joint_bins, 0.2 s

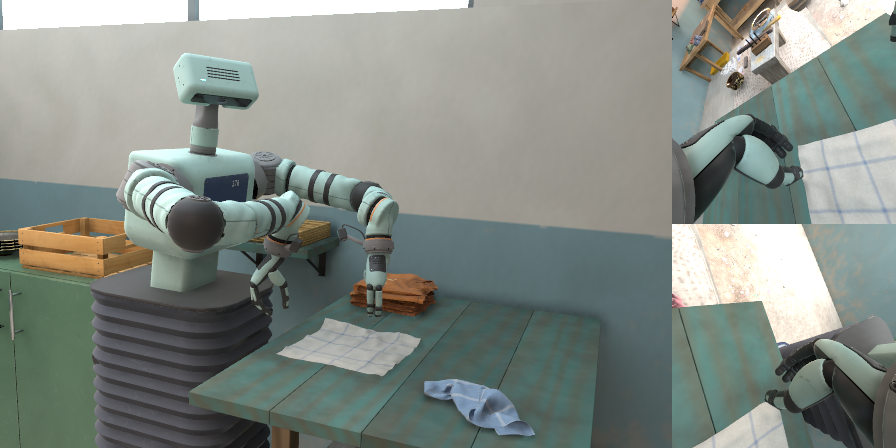R joints 77 57 -71 132 133 -111 -78, 318 -138 935, 33 20 -92, -85 -37 -38, 22, tips 13 22 104, 17 57 106, 3 57 105. L joints 84 26 -67 82 102 -87 32, 497 -43 935, -11 28 -95, -41 86 30, 23, tips 13 -22 105, 18 -57 106, 4 -57 105. Torso joints 249. Base. Camera 926 -1256 1324, -39 91 -16, 92 40 3

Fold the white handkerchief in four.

124 132 134 123 131 135 141 71 128 128 128 128 128 128 128 128 128 125 137 129 141 124 131 139 70 128 128 128 128 128 128 128 128 128 128 128 128 128
